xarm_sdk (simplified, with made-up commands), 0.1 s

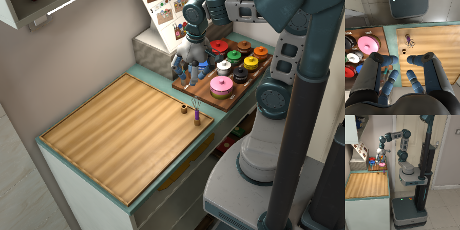R 392 -117 1019, 12 0 -99, 78 62 10, 38, tips 0 -28 157, 29 0 157, 0 29 157, -28 0 158. Base. Camera -188 668 1838, 46 -53 -72, -80 -60 -7
arm.set_servo_cartesian([392.0, -117.4, 1019.0, 174.4, 4.6, 128.1])
arm.set_gripper_position(201)
arm.move_thumb(0.0, -28.3, 157.0)
arm.move_index(28.9, 0.0, 157.5)
arm.move_middle(0.0, 28.7, 157.3)
arm.move_ring(-28.5, 0.0, 157.5)
base.move(0.0, 0.0, 0.0)

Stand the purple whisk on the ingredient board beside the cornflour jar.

arm.set_servo_cartesian([360.6, -90.7, 1012.0, 173.7, 4.7, 129.0])
arm.set_gripper_position(202)
arm.move_thumb(0.0, -28.1, 157.1)
arm.move_index(29.0, 0.0, 156.7)
arm.move_middle(0.0, 28.8, 157.2)
arm.move_ring(-28.1, 0.0, 157.6)
base.move(-0.1, 0.0, 0.0)
